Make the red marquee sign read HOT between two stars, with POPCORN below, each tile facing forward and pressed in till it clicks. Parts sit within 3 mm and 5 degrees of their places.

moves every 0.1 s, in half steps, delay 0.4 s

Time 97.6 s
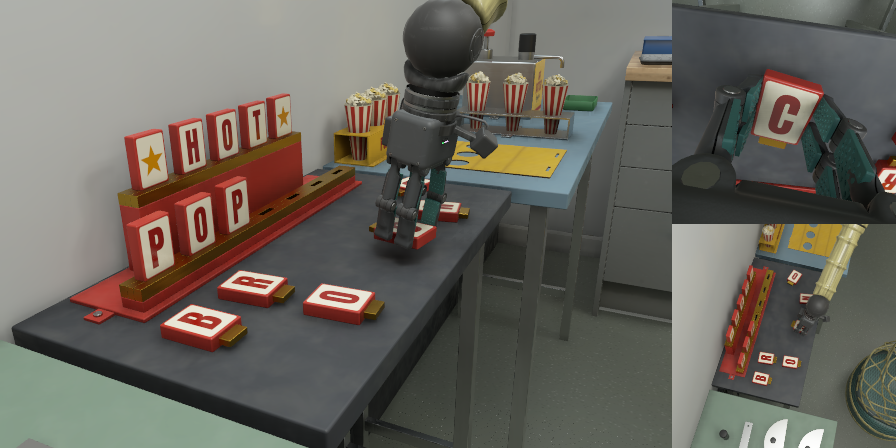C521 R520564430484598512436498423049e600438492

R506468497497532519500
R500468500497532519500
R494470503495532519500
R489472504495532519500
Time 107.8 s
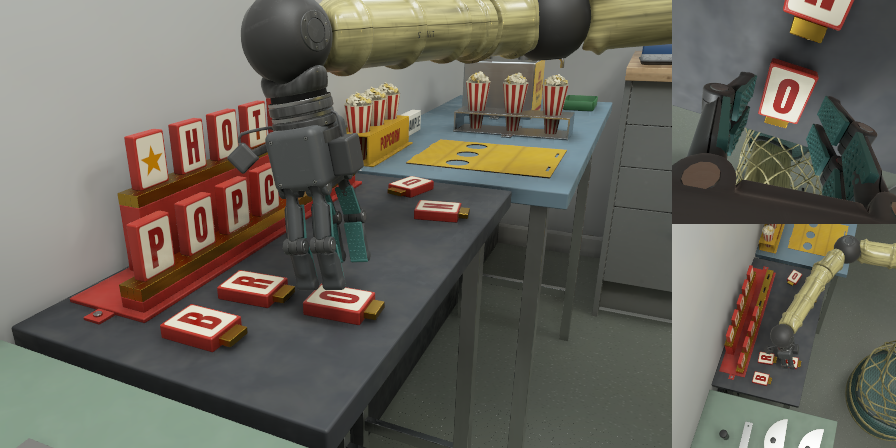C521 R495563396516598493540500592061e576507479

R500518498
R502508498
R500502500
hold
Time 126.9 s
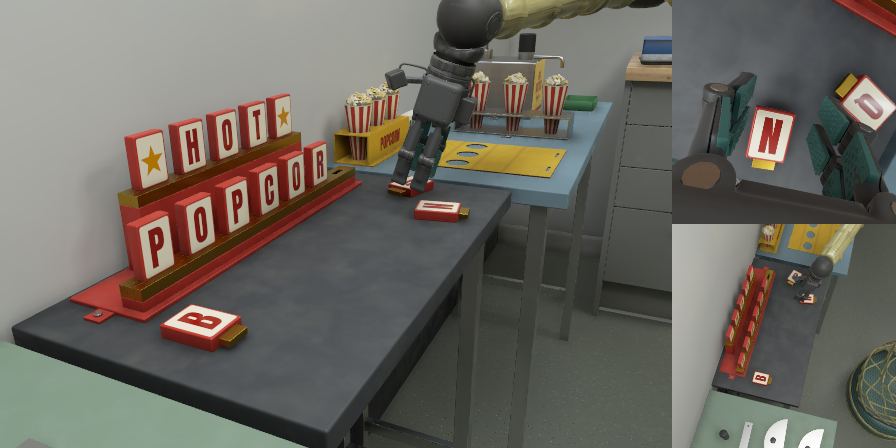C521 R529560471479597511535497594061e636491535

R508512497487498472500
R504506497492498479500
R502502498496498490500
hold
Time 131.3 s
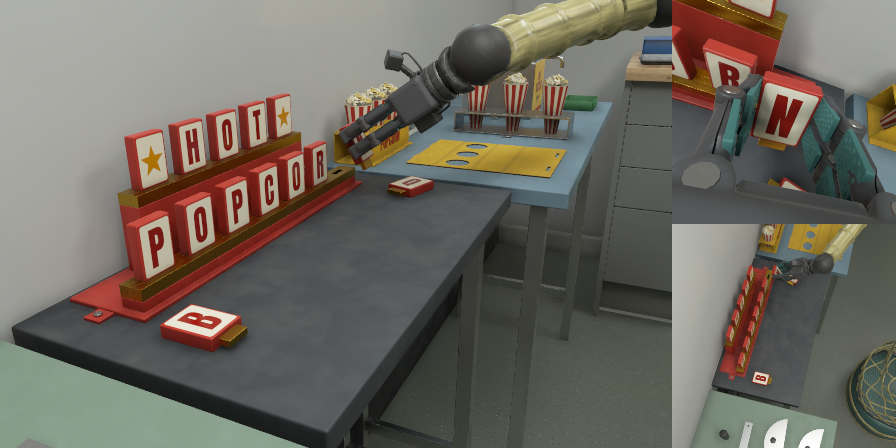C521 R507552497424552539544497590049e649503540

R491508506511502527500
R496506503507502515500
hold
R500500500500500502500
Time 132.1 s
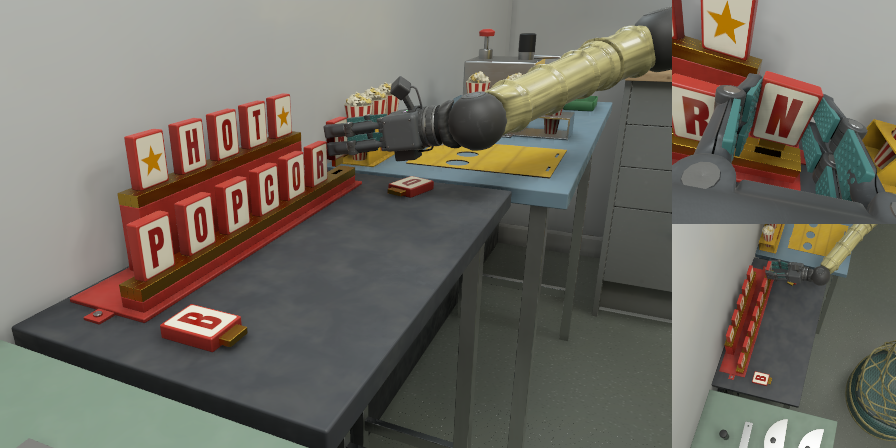C521 R501553503413517546547500588049e651520539

R498518500
R500514500
R500514498
R500516498
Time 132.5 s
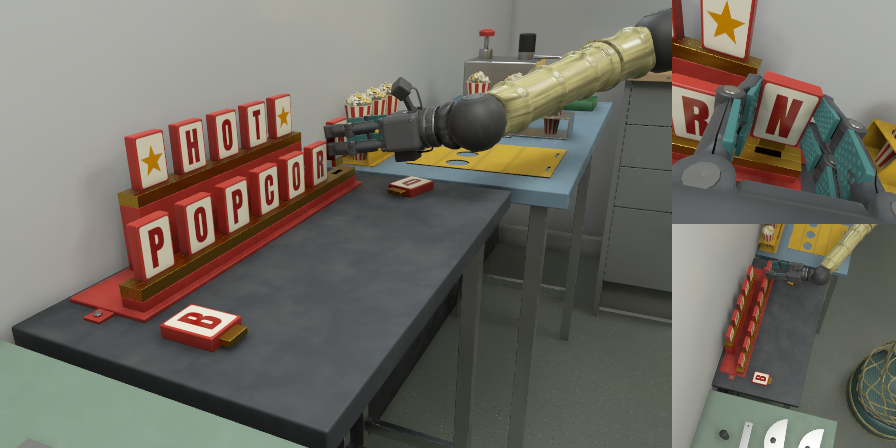C521 R501554503413517546547500588049e650521538

hold
hold
hold
R500514500
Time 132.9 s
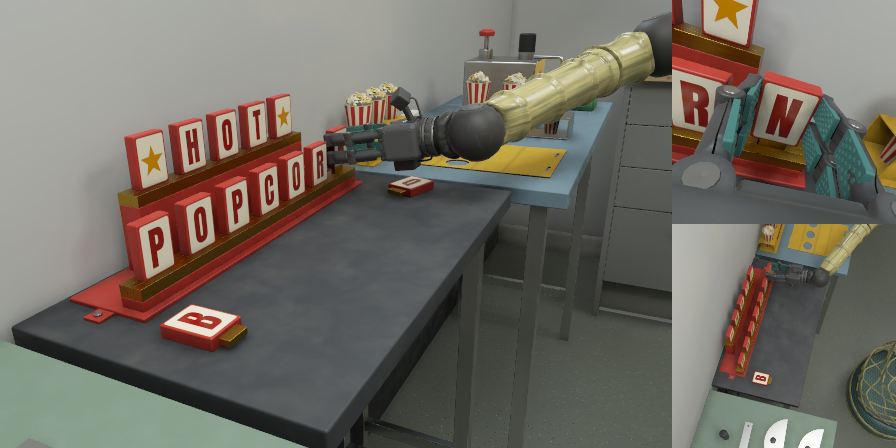C521 R501558503413517546547499588049e650522538

R500526500
R500524500
hold
R498510500
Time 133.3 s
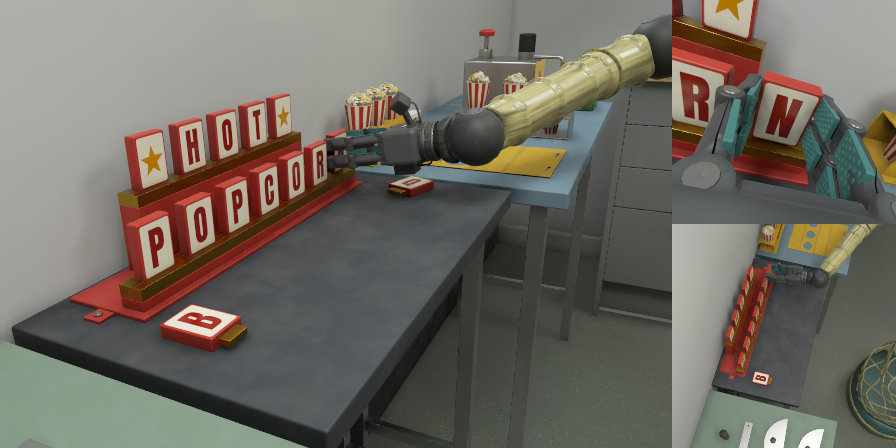C521 R501559503413517546547499588049e650523538

R498498500
R500494500
hold
hold
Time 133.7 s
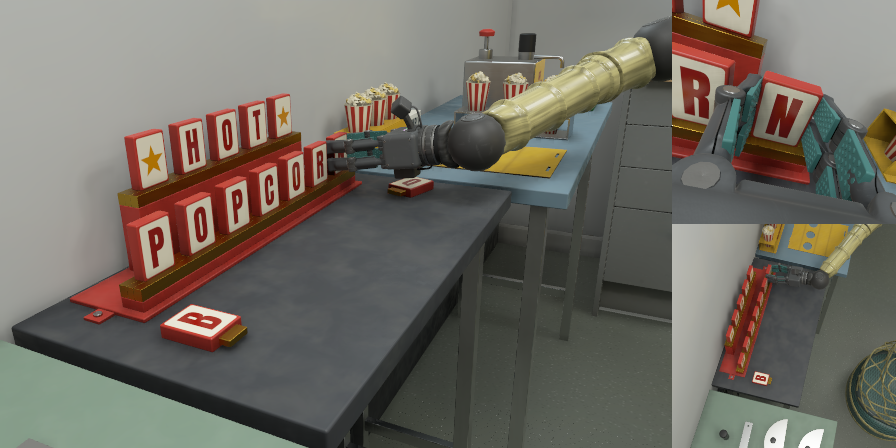C521 R501560502413515546547499588049e650524537

R498494500500500498512
hold
hold
hold
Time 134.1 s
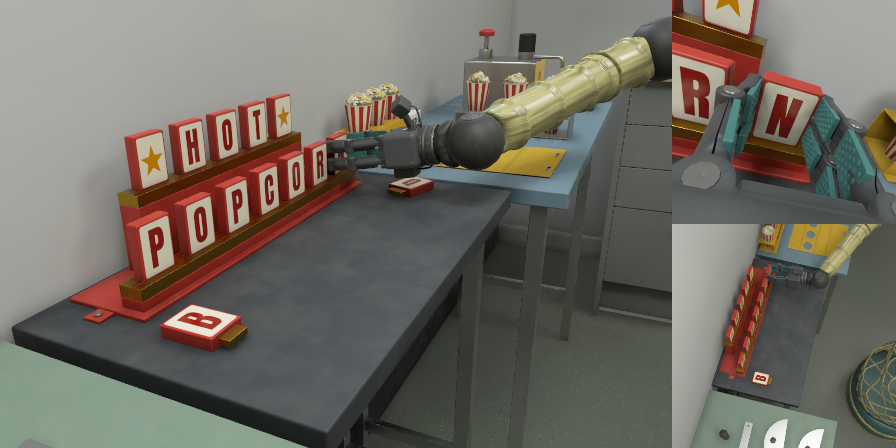C521 R501560503413516546547499588049e650524538

R511498494
R532494484
R550484473
R561472467
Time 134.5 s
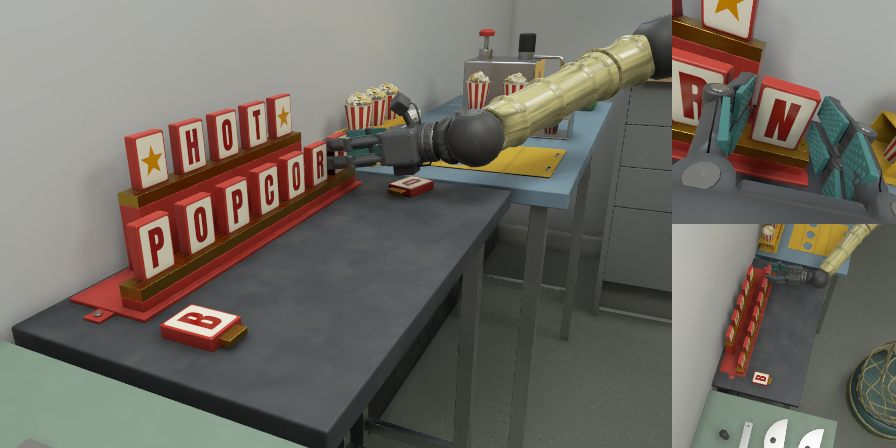C521 R501559503413516546547499588061e650523538

R565454467500500500540e539486514
R565436467500500500540e539476516
R558424470500500500540e531464515
R548420474500500500535e524464512
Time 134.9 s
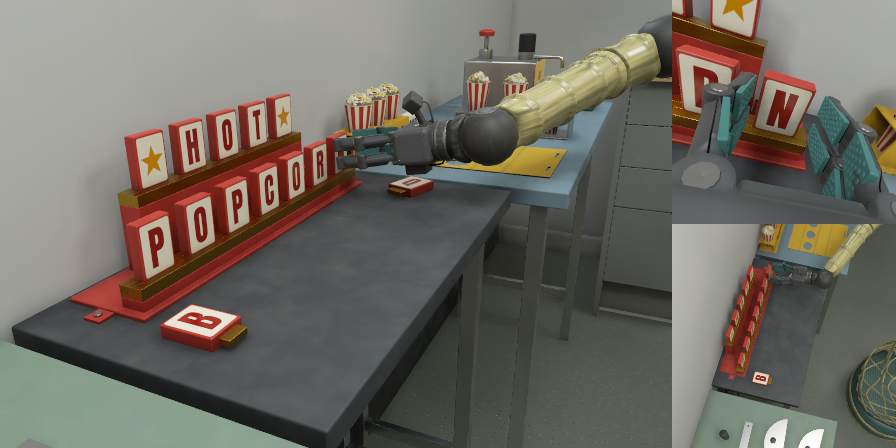C521 R509557499413517546547499588061e655521540

R535428480
R522444488
R511466494
hold
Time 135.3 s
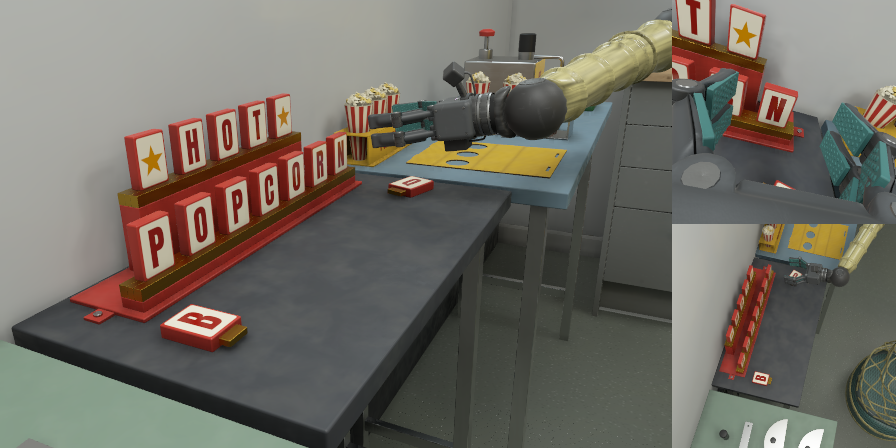C521 R522543492413517546546499589108e663515543

hold
hold
hold
R500498498
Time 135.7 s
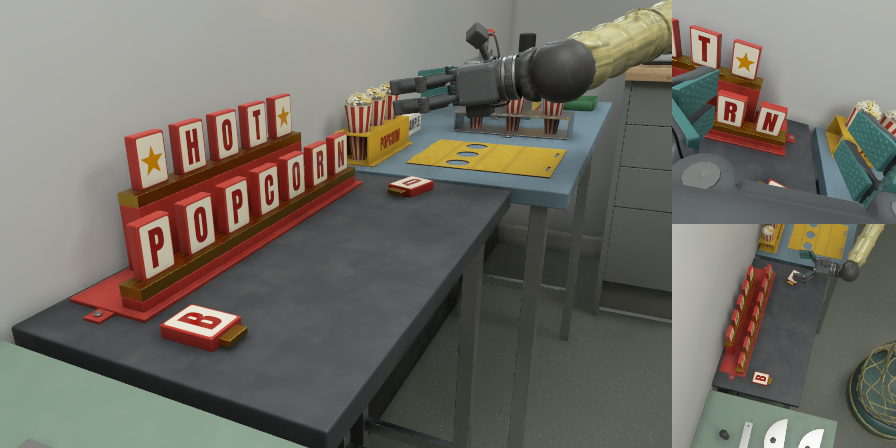C521 R527532489413517546547500589112e664511544

hold
hold
hold
hold
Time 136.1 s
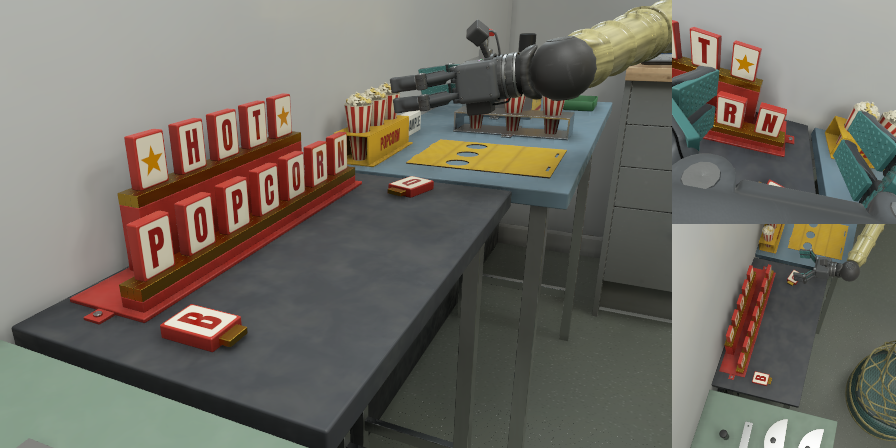C521 R527532489413517546547500588112e664511544

hold
hold
hold
hold
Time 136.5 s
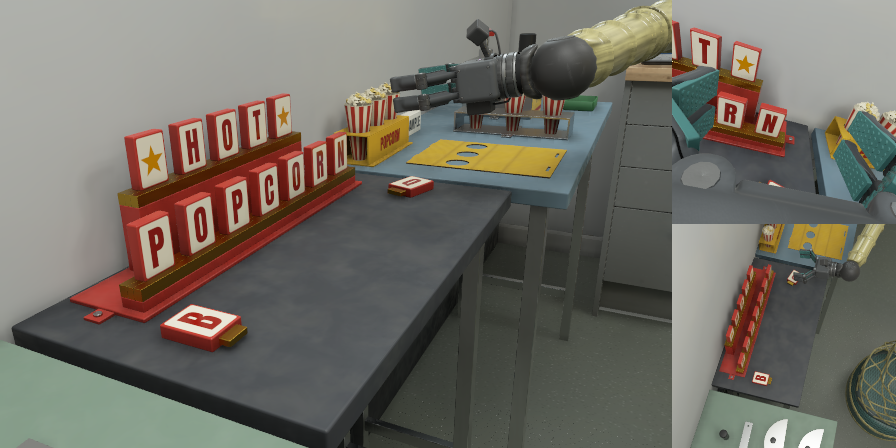C521 R527532489413517546547500588112e664511544

done
